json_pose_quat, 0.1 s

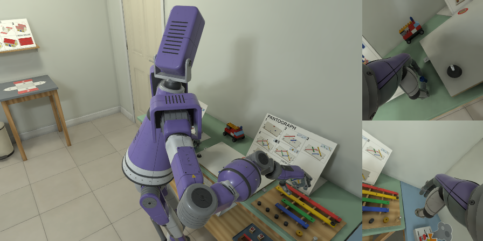R 457 -317 291, 40 -9 -91, 92 4 40, 42, tips 15 18 124, 24 75 125, 6 76 125, -10 40 66. L 183 386 -4, 0 0 -100, -86 -51 0, 11, tips 18 -28 107, 18 -65 108, 7 -43 74, -10 -40 66. Base. Camera -37 -983 981, 9 87 -48, 99 -11 -1
{"right": {"position": [0.457, -0.317, 0.291], "rotation": [0.179, 0.685, 0.698, 0.109], "gripper": 0.042, "thumb": [0.015, 0.018, 0.124], "index": [0.024, 0.075, 0.125], "middle": [0.006, 0.076, 0.125], "ring": [-0.010, 0.040, 0.066]}, "left": {"position": [0.183, 0.386, -0.004], "rotation": [0.001, -0.868, 0.496, 0.001], "gripper": 0.011, "thumb": [0.018, -0.028, 0.107], "index": [0.018, -0.065, 0.108], "middle": [0.007, -0.043, 0.074], "ring": [-0.010, -0.040, 0.066]}, "base": [0.000, 0.000, 0.000]}

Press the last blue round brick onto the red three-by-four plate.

{"left": {"position": [0.183, 0.386, -0.006], "gripper": 0.008, "thumb": [0.018, -0.030, 0.107], "index": [0.018, -0.060, 0.108], "ring": [-0.010, -0.041, 0.065]}}
